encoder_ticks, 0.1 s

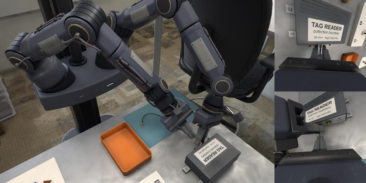R joints -37 74 -3 80 68 -18 146, 576 182 40, 62 31 -73, 0 -92 -39, 1. L joints -5 59 -25 73 37 47 148, 614 185 40, 16 -40 -90, 0 -91 40, 14. Torso joints 534. Base. Camera 835 -236 662, -62 42 -66, 58 82 -2
1623,2885,2013,2963,2827,1838,3711,1,1992,2722,1766,2881,2467,2580,3737,14,534,0,0,2048

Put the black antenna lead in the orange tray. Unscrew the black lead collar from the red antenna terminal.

1622,2886,2013,2962,2829,1839,3710,0,1829,2756,1626,2904,2369,2517,3879,0,534,0,0,2048
